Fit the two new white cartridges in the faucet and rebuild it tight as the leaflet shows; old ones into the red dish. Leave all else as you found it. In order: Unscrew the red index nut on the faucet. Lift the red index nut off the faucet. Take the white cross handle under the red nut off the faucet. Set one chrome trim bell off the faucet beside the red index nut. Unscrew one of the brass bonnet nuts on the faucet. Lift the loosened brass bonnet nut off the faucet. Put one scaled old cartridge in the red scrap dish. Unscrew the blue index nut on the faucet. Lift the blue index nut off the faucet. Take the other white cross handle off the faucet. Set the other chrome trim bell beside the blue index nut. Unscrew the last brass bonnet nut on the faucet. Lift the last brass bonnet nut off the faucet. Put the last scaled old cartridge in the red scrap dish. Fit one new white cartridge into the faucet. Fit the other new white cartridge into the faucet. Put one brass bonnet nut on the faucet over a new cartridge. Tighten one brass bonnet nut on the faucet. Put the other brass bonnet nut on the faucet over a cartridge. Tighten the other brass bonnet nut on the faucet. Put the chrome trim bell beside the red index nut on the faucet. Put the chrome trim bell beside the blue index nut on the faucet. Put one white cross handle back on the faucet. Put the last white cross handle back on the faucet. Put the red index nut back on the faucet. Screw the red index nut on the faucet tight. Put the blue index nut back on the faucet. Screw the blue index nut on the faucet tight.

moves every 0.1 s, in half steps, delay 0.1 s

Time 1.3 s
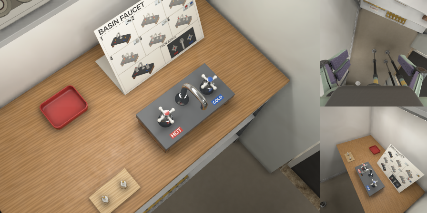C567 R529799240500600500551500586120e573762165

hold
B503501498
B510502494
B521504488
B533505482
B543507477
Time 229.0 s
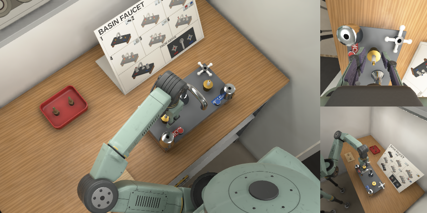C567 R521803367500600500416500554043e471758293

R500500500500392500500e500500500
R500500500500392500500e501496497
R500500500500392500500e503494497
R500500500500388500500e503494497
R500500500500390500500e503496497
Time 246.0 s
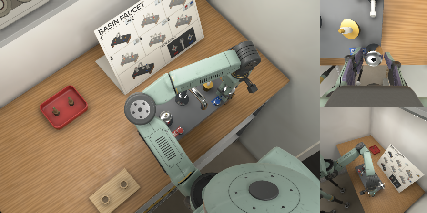C567 R579806395500600500576500564052e499762357

hold
hold
hold
hold
hold
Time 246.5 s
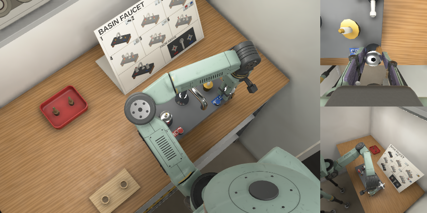C567 R579806395500600500576500564045e499762357

R500488500
R500468500
R496440500
R487418501
R468412508
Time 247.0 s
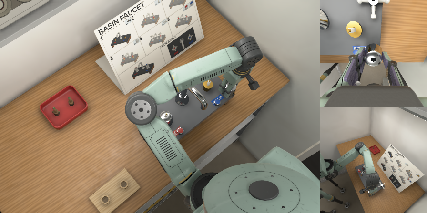C567 R578795395500600500576500564045e500757356

R444428513
R424458517
R415486517
R435516512
R467538509
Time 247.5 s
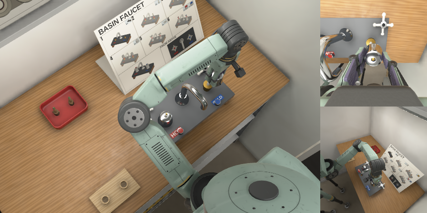C567 R561786399501600500576499564045e493758349

R491548504
R500546500
R502532499
hold
R500502500
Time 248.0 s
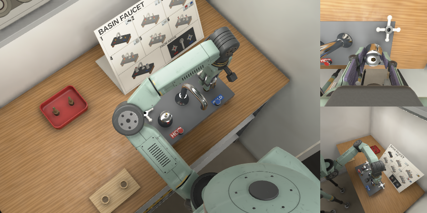C567 R560795400500600500576500564045e490763349

hold
hold
R500502500
R500508500
R498518501
R498526501
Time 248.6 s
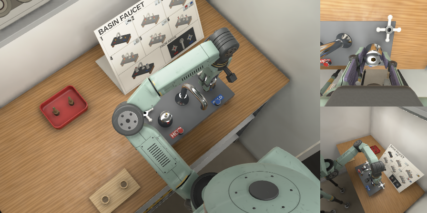C567 R560797400500600500576500564045e490763349

R500532500
R502534499
R500532500
R500528500
R500518500
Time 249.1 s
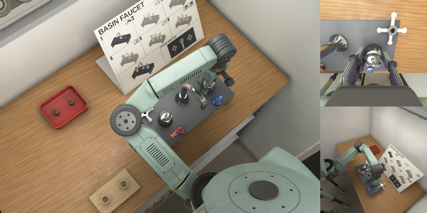C567 R560805400500600500577500564045e488767350

hold
hold
R500502500500500500540
R500500500500500500540
R500498500500500500540
R500496500500500500538
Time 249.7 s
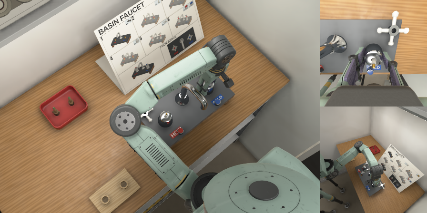C567 R560806400500600500576500564051e488768350

R500496500
R500494500
R501482502
R499468507
R498458534
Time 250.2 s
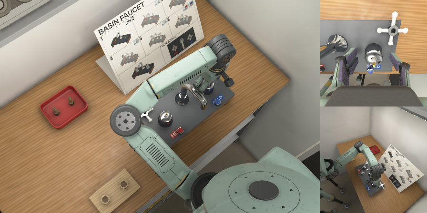C567 R560803400500600500576500564086e489766350

R495462562
R493490580
R495516584
R495536560
R497538532
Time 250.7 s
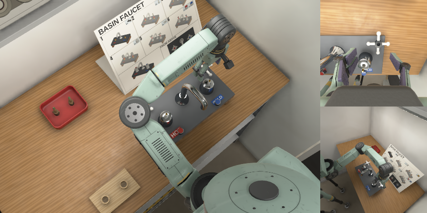C567 R559799416500600499576500564086e497766358

R498524510
R501510502
hold
hold
R498512501
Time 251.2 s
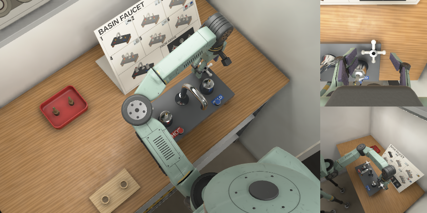C567 R559804419500600500576500564086e496768358

R498524501
R500532500
R500528500
R500516500
hold
